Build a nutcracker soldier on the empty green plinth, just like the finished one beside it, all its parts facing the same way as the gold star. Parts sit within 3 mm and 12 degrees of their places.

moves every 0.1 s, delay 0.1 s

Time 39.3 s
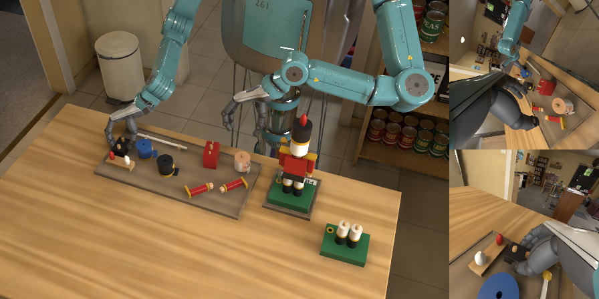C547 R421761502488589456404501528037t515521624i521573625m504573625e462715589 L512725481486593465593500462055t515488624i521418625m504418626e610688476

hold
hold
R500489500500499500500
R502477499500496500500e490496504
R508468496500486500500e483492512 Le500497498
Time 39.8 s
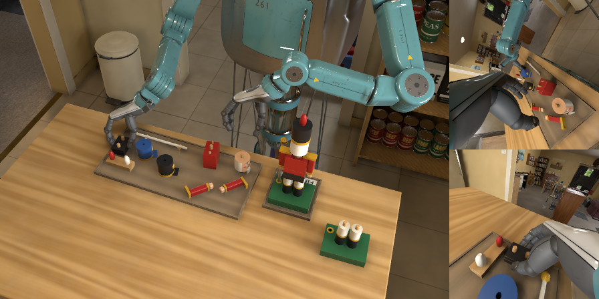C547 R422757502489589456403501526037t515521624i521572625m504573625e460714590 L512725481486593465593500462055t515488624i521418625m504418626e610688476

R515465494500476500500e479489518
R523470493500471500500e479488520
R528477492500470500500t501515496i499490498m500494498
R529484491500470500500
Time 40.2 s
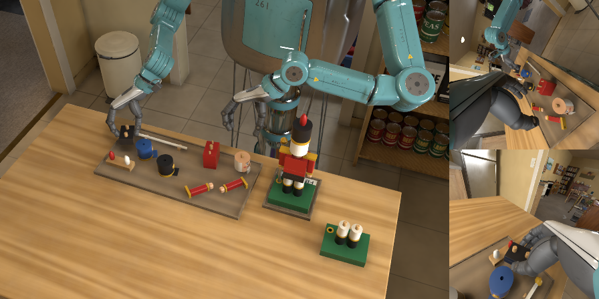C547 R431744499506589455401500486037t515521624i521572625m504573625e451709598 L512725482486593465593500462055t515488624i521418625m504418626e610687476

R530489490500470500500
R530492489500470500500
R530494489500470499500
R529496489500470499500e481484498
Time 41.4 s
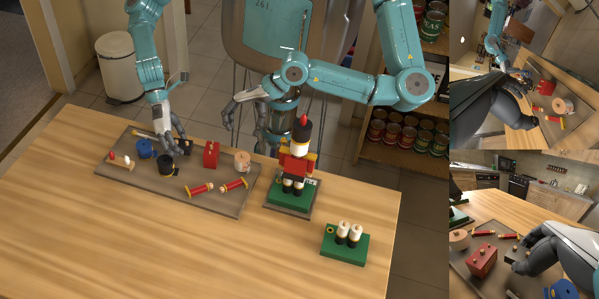C547 R470749485546589496491500400037t515521624i521572625m504573625e438696582 L512725482486593465593500462055t515488624i521418625m504418626e610687476

R512529489500477500500
R507525494499485500500
R503518498499493500500
R501510500
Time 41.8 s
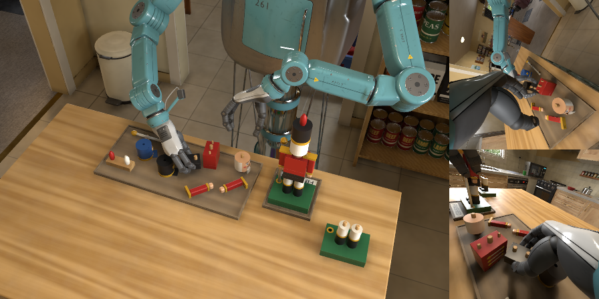C547 R474759483545589507514500401037t515521624i521572625m504573625e444698572 L512725481486593465593500462055t515488624i521418625m504418626e610687476

hold
hold
hold
R500501500
R500502500500500499500
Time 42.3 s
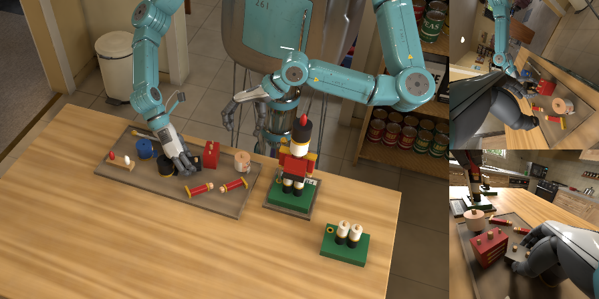C547 R474760483545589506514500401037t515521624i521572625m504573625e444698572 L512725481486593465593500462055t515488624i521418625m504418626e610687476

R500503499
R499504499499500499500
R500503500
R500502500
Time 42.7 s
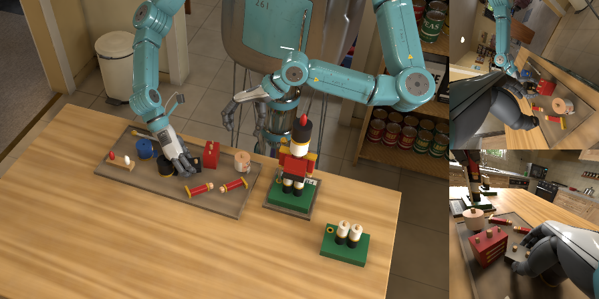C547 R474761482547588506514499401037t515521624i521572625m504573625e445699571 L512725481486593465593500462055t515488624i521418625m504418626e610687476

hold
R500500500
hold
hold
hold
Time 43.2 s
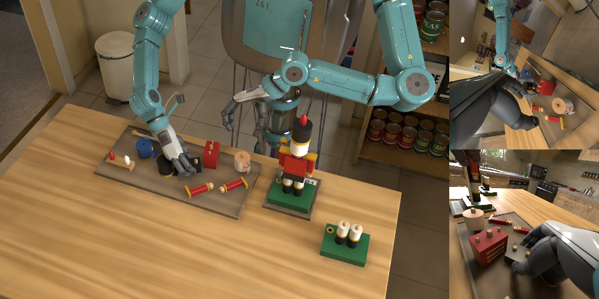C547 R474761482547588506514499401039t515520624i521573625m504573625e445699571 L512725481486593465593500462055t515488624i521418625m504418626e610687476

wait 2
Rt500513498i500492499m500495499
Rt500505500i500497500m500498500
Rt500499500i500501500m500501500
Rt500499500
Rt500499500i500502500m500502500
Rt500498500i500502500m500502500
Rt500496500i500505500m500505500
Rt500496500
hold
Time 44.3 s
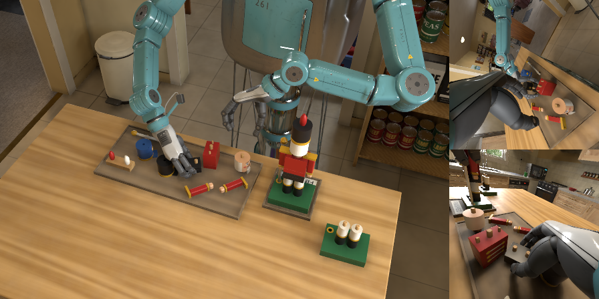C547 R474762482547588506514499401047t515516624i521578625m504578625e445699571 L512725481486593465593500462055t515488624i521418625m504418626e610687476

Rm500502500
R500499500i500501500m500501500
R498492500
R495483500500500501500t500499500i500501500m500501500
R489471503499499506500t500497500i500502500m500502500
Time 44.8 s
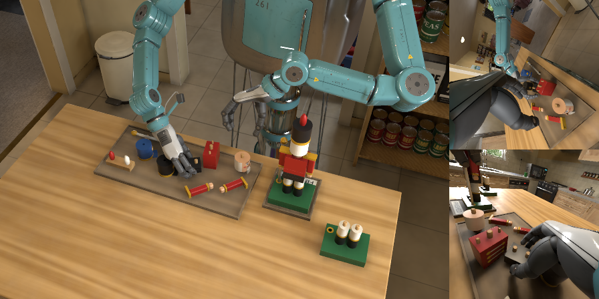C547 R473759482546588506514499401050t515514624i521579625m504580625e443698572 L512725481486593465593500462055t515488624i521418625m504418626e610687476

R484462509498498513500i500502500
R479459514497498520500
R478461517497498524500
R478464518496498526500
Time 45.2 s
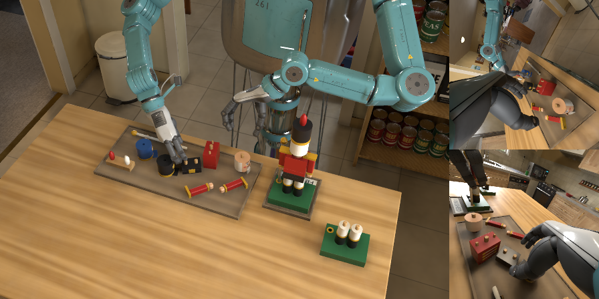C547 R465744486525597503517499401054t515512624i521581625m504581625e433689580 L512725481486593465593500462055t515488624i521418625m504418626e610687476

R478466519496497526500
R477466520496497525500
R477466519495497524500
R482472515497498517500
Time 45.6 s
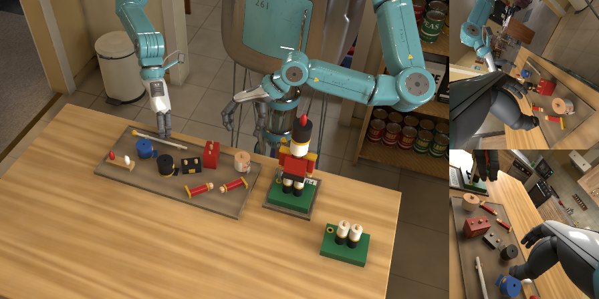C547 R454729495487599497521499402055t515512624i521581625m504582625e426680588 L512725481486593465593500462055t515488624i521418625m504418626e610687476

R487480510499499509500
R492489505
hold
R500500500500500500500
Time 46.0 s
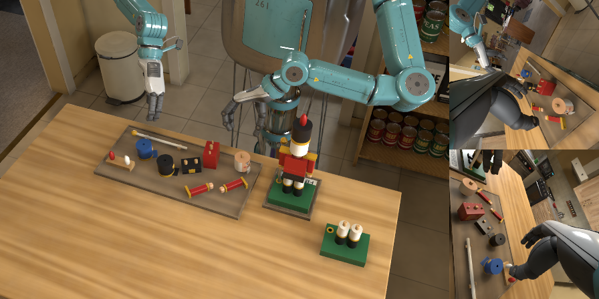C547 R448721498475597494522500402055t515512624i521581625m504582625e424677590 L512725481486593465593500462055t515488624i521418625m504418626e610687476

hold
hold
R500500500
B501494502
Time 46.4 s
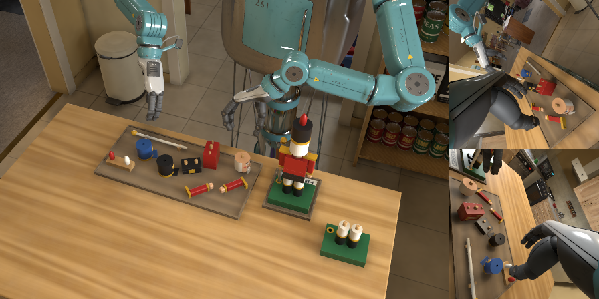C547 R449721498475597494522500402055t515512624i521581625m504582625e424677590 L512725481486593465593500462055t515488624i521418625m504418626e610687476

B504482507
B508467512
B512455517
B513448520
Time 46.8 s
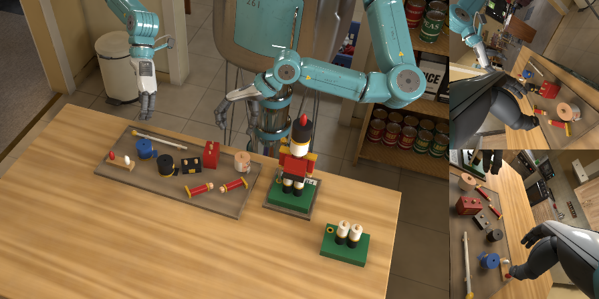C547 R439721499475597494526500403055t515512624i521581625m504582625e411677589 L502725484487593465594500465055t515488624i521418625m504418626e600687481

B514446520
B513448519
B511454517
B509465514
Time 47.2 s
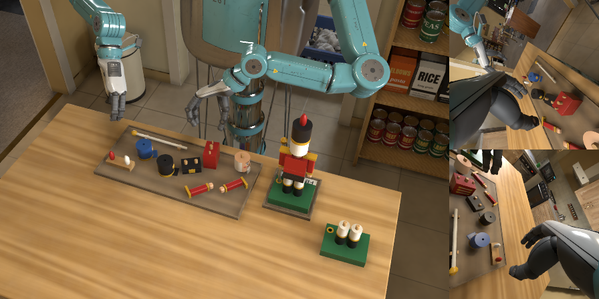C547 R419721498476597492531500405055t515512624i521581625m504582625e387677587 L484725487489593464596500471055t515488624i521418625m504418626e583687491

B506479509
B502492503
hold
hold
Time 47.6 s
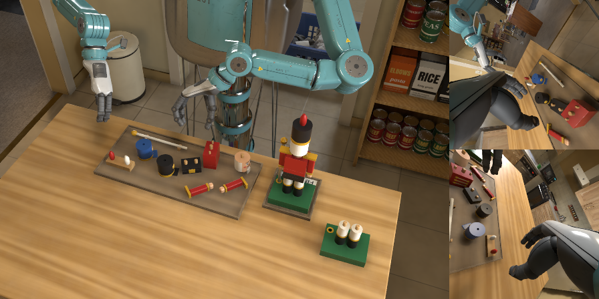C547 R415721497476597492533500406055t515512624i521581625m504582625e381677586 L480725488490593464596500473055t515488624i521418625m504418626e578687493

hold
hold
hold
hold
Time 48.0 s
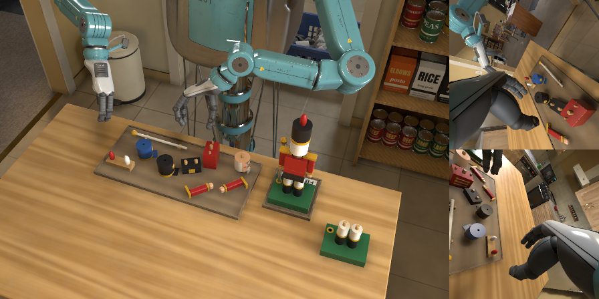C547 R415721498476597492533500406055t515512624i521581625m504582625e381677586 L480725488490593464596500473055t515488624i521418625m504418626e579687493

L500507498500503500500
L499515496501508500500
L499520495501517499500
L499520496501524499500
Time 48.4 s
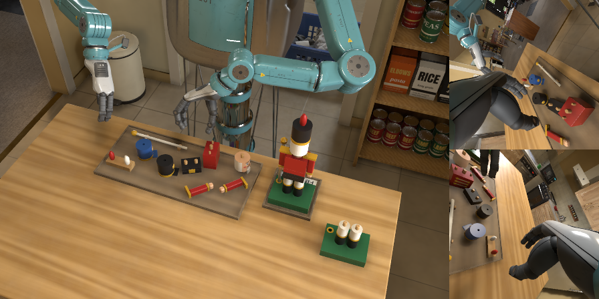C547 R415721498476597492533500406055t515512624i521581625m504582625e381677586 L480730487486593467592500460055t515488624i521418625m504418626e579686492

L499518496502527499500
L498517497502528499500
L497516497501529499500
L498516497501529499500
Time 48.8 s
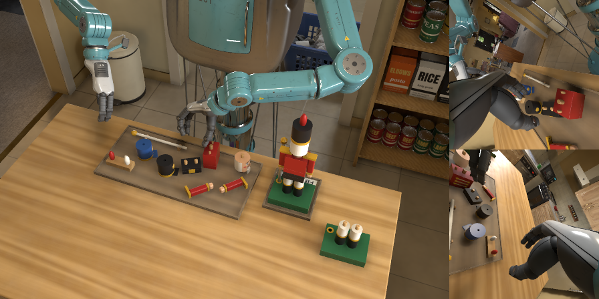C547 R415721498476597492533500406055t515512624i521581625m504582625e381677586 L479738485475594477568500427055t515488624i521418625m504418626e574684489

L498516497501529498500
L498517496501529498500
L499519496500528499500
L499519496500526499500
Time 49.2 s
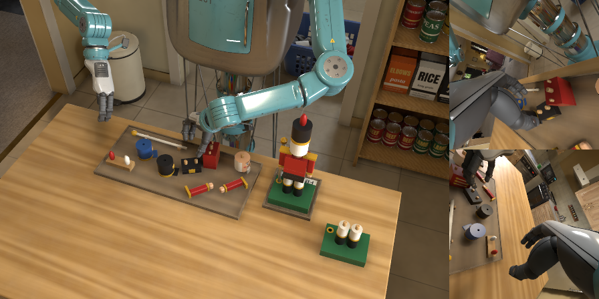C547 R415721498476597492533500406055t515512624i521581625m504582625e381677586 L478746484470595490532501405055t515488624i521418625m504418626e561685488

L499518497500518499500
L498516498500510499500
L499510499
L500503500499501500500
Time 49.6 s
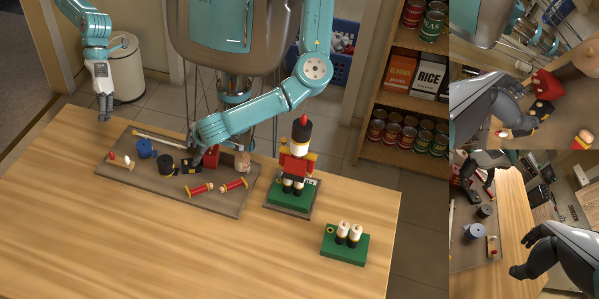C547 R415721498476597492533500406055t515512624i521581625m504582625e381677586 L477752484470595497514501401055t515488624i521418625m504418626e552686489

hold
hold
L499507499
L498515498500499500500
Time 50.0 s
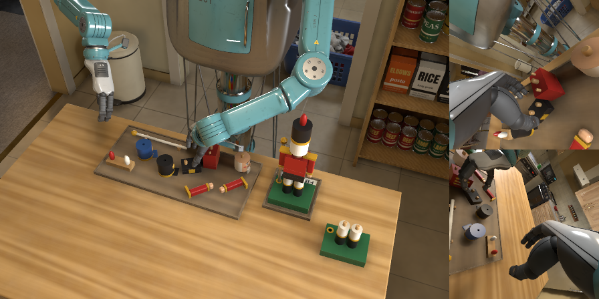C547 R415721498476597492533500406055t515512624i521581625m504582625e381677586 L477753483469595496514500401055t515488624i521418625m504418626e552687490

L497518499
L497516500
L498515500
L498513500
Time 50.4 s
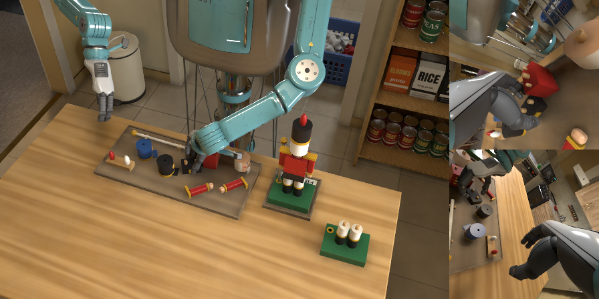C547 R415721498476597492533500406055t515512624i521581625m504582625e381677586 L476760483469595496515500401055t515488624i521418625m504418626e548689492

L499508500
hold
hold
Lt500495500i500503500m500503500
Lt500493500i500505500m500505500
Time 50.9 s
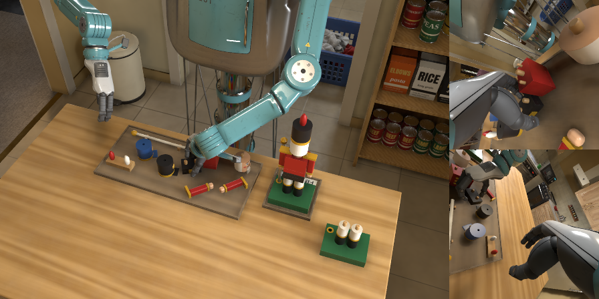C547 R415721498476597492533500406055t515512624i521581625m504582625e381677586 L476762483469595496515500401054t515488624i521419625m504419626e547690493

L500501499m500505500
Lt500495500i500505500m500506500
Lt500496500i500505500m500506500
Lt500496500i500505500m500506500
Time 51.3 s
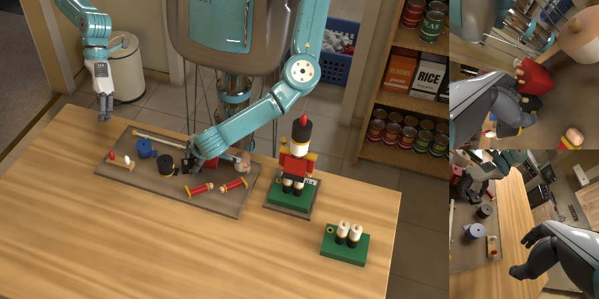C547 R415721498476597492533500406055t515512624i521581625m504582625e381677586 L476763483469595496515500401041t515481624i521425625m504426626e546690493

Lt500501500i500505500m500501500
Lt500498500i500501500m500502500
L500500500t501491498i499504499m500503498
Lt501484497i499507498m500505498
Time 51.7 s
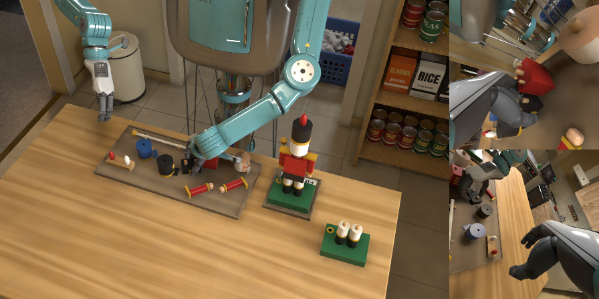C547 R415721498476597492533500406055t515512624i521581625m504582625e381677586 L476763483469595496515500401039t515481625i521427625m504427626e546690493

Lt501483497i499509498m500506498
Lt501484497i500510498
hold
hold
L499489499
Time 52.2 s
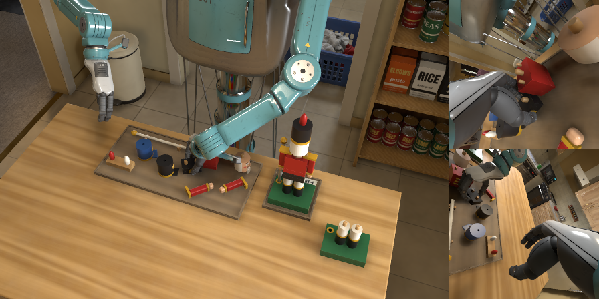C547 R415721498476597492533500406055t515512624i521581625m504582625e381677586 L476763483469595496515500401037t515479624i521428625m504427625e546690493

L497477496
L494463488500498500500
L492453482500497499500e500477486
L494447478500496499500e501473484
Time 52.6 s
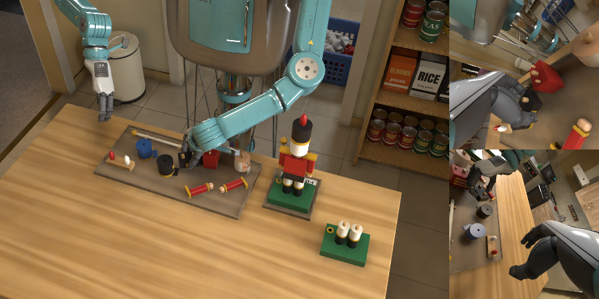C547 R415721498476597492533500406055t515512624i521581625m504582625e381677586 L473748478470595495517500401037t515479624i521428625m504427625e548684489

L497446476500494500500e504474486
L503447474500492500500e508475487
L509448473500491500500e513475488
L517451472501489500500
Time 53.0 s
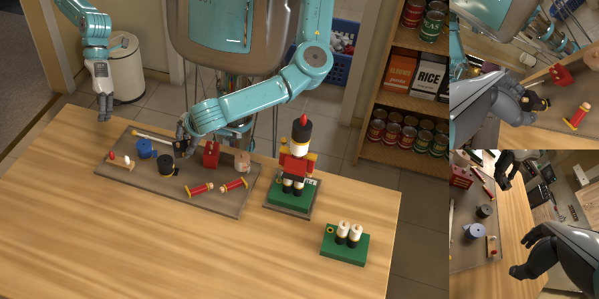C547 R415721498476597492533500406055t515512624i521581625m504582625e381677586 L474725467471595491528500404037t515479624i521428625m504427625e551673483

L525455472501486500500
L534463472500484500500
L542470473500482499500
L547477474500480499500e547488502
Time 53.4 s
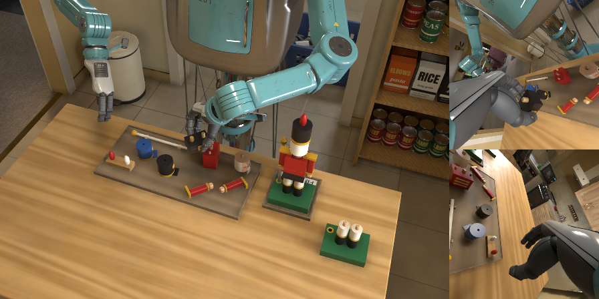C547 R415721498476597492533500406055t515512624i521581625m504582625e381677586 L488708455474596485549500413037t515479624i521428625m504427625e566666480

L550484476500477500500e550490506
L552492478501474500500e552494512
L553497479501473500500
L551501481501472499500
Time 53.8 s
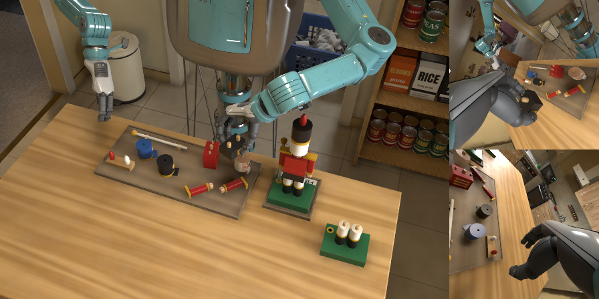C547 R415721498476597492533500406055t515512624i521581625m504582625e381677586 L511704445482596477578500437037t515479624i521428625m504428625e588663485

L547504482500471499500
L543506484500471500500
L541507485500471500500t500484497
L539509485500471500500
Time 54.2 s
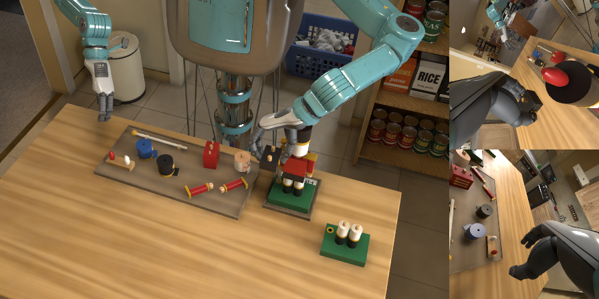C547 R415721498476597492533500406055t515512624i521581625m504582625e381677586 L531706437494596472597499476037t515479624i521428625m504427625e604661494

L537510486500471500500
L535511486500471500500
L534512486500471500500
L533513486500470500500
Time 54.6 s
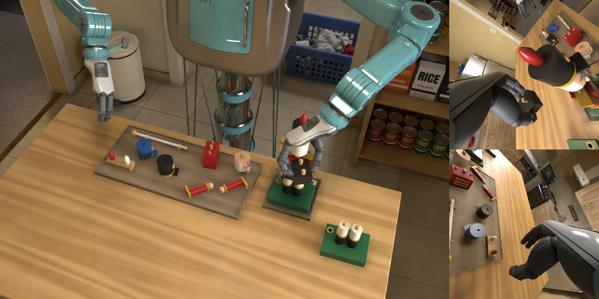C547 R415721498476597492533500406055t515512624i521581625m504582625e381677586 L547711431506596473598499520037t514479624i521428625m504427625e613659501

L532513486500470500500e510493509
L530515486500471500500
L529516486499471500500
L529518486500470499500
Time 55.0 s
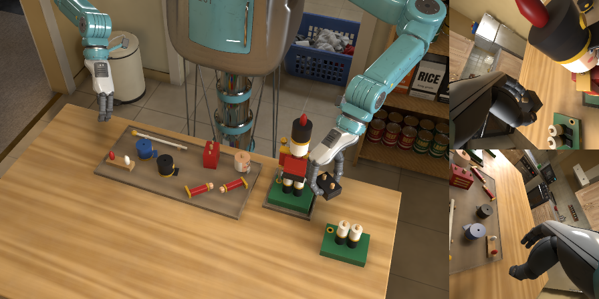C547 R415721498476597492533500406055t515512624i521581625m504582625e381677586 L561717425518596478580499560037t514479624i521428625m504427625e616658504

L528520485500470499500
L525524485499471500500
L522528486499472500500
L516528490500478500500
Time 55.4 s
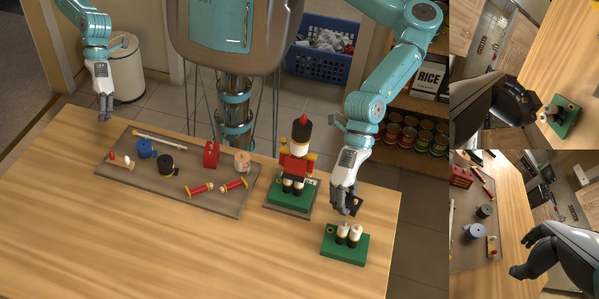C547 R415721498476597492533500406055t515512624i521581625m504582625e381677586 L572727419526596487548499588037t514479624i521428625m504427625e613662502

L509525494500485499500
L504520497500492499500
L501514499
L500508500500499500500
